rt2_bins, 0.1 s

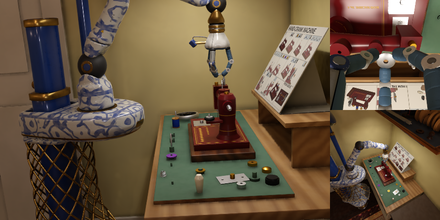R 521 142 264, -1 0 -100, 13 99 0, 23, tips 0 -18 147, 17 10 146, -17 10 146. Base. Camera 952 -1275 482, -41 88 -23, 91 41 -7

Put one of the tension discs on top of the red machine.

0 131 125 126 128 128 128 241 128 128 128 128 128 128 128 128 128 128 128 128
